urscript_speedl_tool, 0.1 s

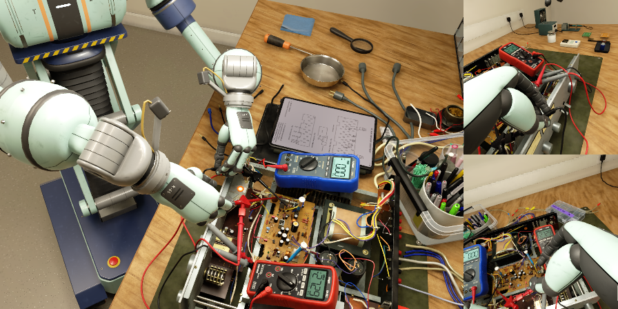R 7 566 407, 35 74 57, 70 19 -69, 12, tips 15 28 124, 15 65 125, 6 43 74, -10 40 66. L 11 708 578, -37 89 -26, -48 5 87, 4, tips 16 -38 125, 23 -56 125, 7 -58 126, -10 -43 56. Camera 879, 4 75 66, 100 -5 0

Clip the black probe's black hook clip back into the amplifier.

speedl(in_tool([0.000, 0.000, 0.000, 0.00, 0.00, 0.00]), a=5) # right
rq_move(226) # right
set_thumb([0.000, 0.000, 0.000]) # right
set_index([0.000, 0.000, 0.000]) # right
set_middle([0.000, 0.000, 0.000]) # right
set_ring([0.000, 0.000, 0.000]) # right
speedl(in_tool([0.015, -0.007, 0.014, -0.15, -0.19, -0.22]), a=5) # left
rq_move(255) # left
set_thumb([0.000, 0.000, 0.000]) # left
set_index([0.000, 0.000, 0.000]) # left
set_middle([0.000, 0.000, 0.000]) # left
set_ring([0.000, 0.000, 0.000]) # left
